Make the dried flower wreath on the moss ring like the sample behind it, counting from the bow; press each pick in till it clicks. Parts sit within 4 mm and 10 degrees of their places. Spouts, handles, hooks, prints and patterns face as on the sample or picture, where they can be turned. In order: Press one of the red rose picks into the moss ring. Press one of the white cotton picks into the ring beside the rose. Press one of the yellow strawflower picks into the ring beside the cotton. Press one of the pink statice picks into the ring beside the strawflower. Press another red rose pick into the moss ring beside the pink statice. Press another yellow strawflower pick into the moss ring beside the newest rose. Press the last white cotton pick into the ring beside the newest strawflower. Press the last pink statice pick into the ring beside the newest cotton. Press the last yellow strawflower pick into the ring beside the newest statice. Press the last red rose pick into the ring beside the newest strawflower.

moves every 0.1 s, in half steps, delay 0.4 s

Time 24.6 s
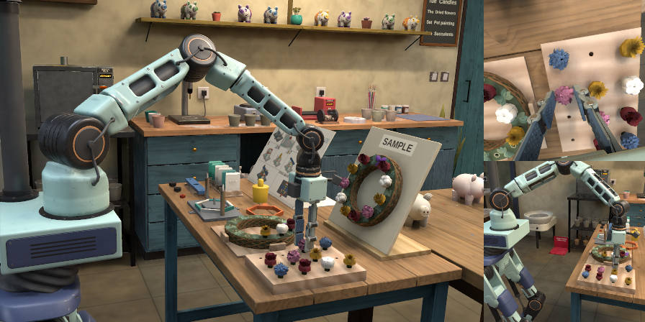C512 R545617564500600500546500411037e472499558

R443442533498508501500e440458511
R422474545498508501500e433468523
R411496550498508501500e432474524
R409500551501508502500e433476518
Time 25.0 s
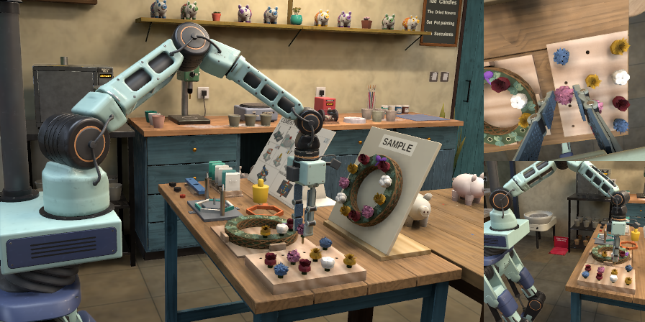C512 R543604565501600500545500411037e468493556

R409504551501510502500e435480514
R412504549498510501500
R428502540498506501500
R449500529501504502500
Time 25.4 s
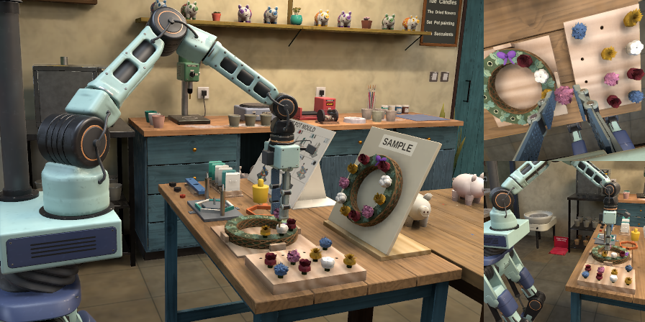C512 R529599573501600500540500408037e453484559

R476500514
hold
hold
hold
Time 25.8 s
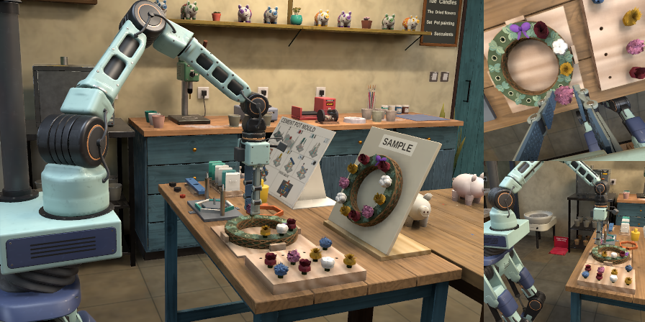C512 R509599584501600499534499406037e440480562

R501518502
R499534503
R501544502
R500546500
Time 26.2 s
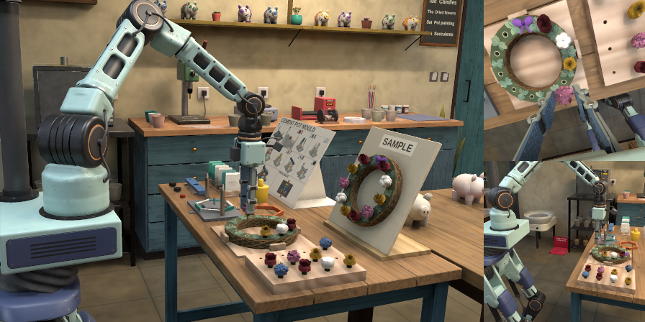C512 R507599585500600500533500406037e438480562

R500540500
R500528500
R500524500
R500522500
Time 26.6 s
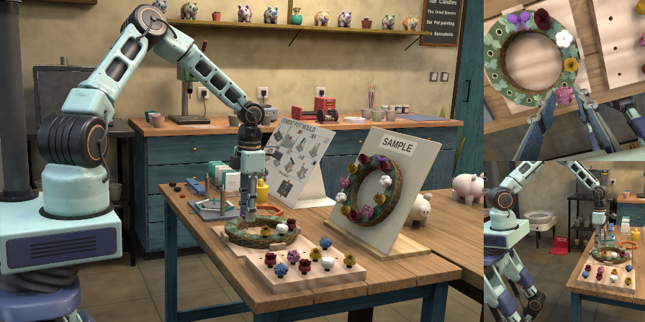C512 R507607586500600500533500406037e440483564

R500522500
R500518500e501514512
R500514500e499512510
Re502508506
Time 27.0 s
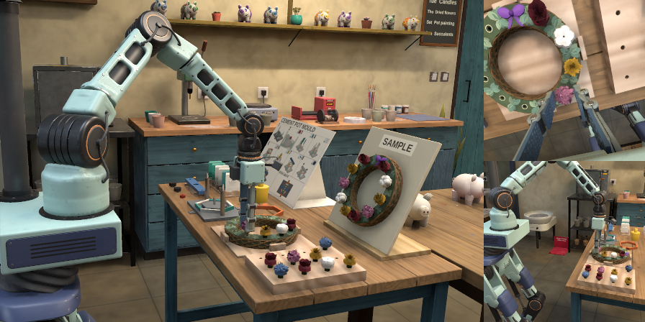C512 R507613586500600500533500406037e443486566

hold
hold
R500508500
R500502500498500501513
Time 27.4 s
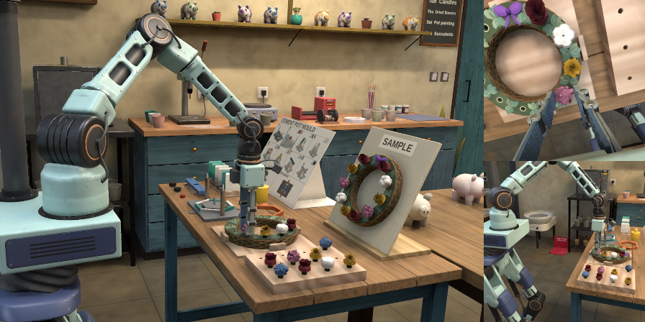C512 R508615586500600501533501406037e443488567

R500500500
R500496500
R500474500
R502454496499502498492
R510446467499506498500
R517456438500510500500
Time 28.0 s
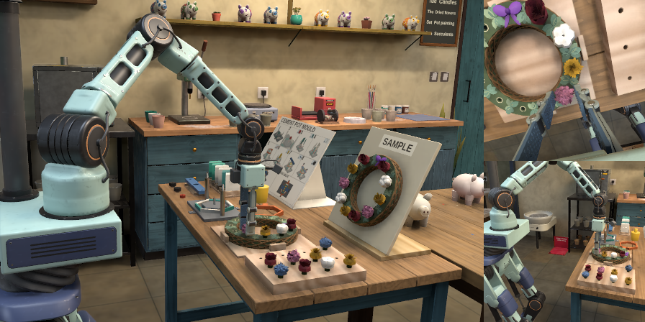C512 R508615586500600500533500406044e443488567

R527476415501516502500
R531496402500520500500e527486472
R532506397500522500500e531494477
R531508398500520500500
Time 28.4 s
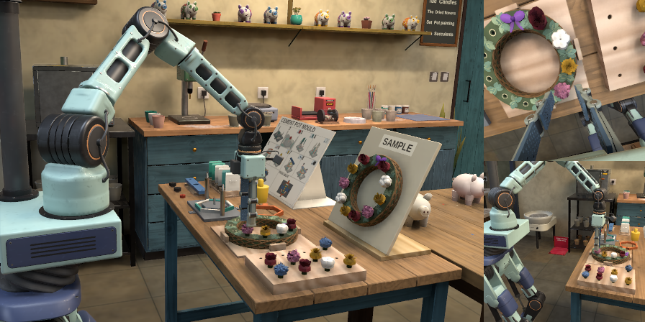C512 R508608585500600500532500405044e441483564

R532508397498520501500
R530506404498520501500
R525506421499518498500
R517504443499512498500
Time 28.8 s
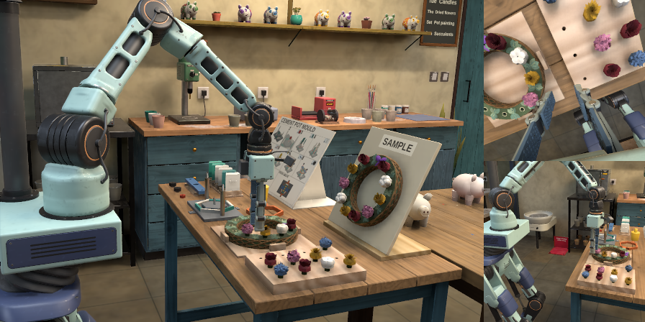C512 R514604563500600500518500402042e446478557

R509502470
hold
hold
hold
